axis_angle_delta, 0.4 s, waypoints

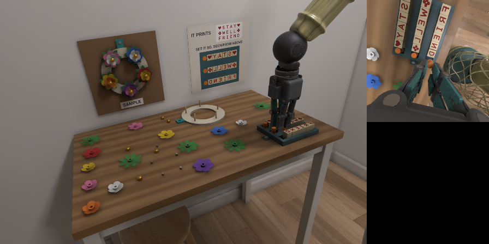R 528 -197 865, 0 0 -100, -99 16 0, 14. Base. Camera 123 391 1235, 77 -44 -46, -53 -84 -9

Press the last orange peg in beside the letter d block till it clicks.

position: 0.0 0.0 -0.6; rotation: -0.99 -0.06 0.08 0.2; gripper: 0.0
base: 0.0 0.0 0.0
